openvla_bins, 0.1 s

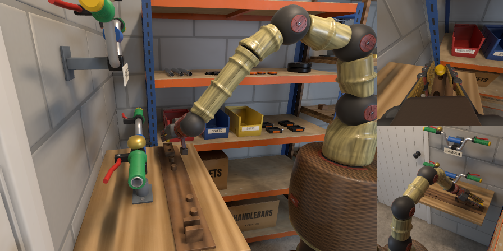R -88 44 1001, -36 17 92, 91 -13 39, 32. Base. Camera 435, 0 -95 -32

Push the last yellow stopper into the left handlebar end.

128 127 127 128 128 128 43 128 128 128
